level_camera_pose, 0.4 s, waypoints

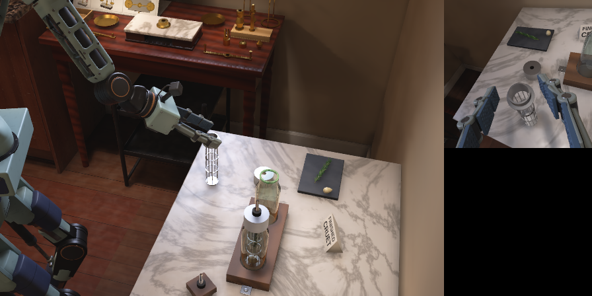R -30 830 1016, 75 62 22, 29 -1 -96, 64. Base. Camera 1869, 0 66 76, 100 -1 0
R493708504575562522529499404064 B500500500

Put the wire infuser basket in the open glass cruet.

R493708504575562522529499404029
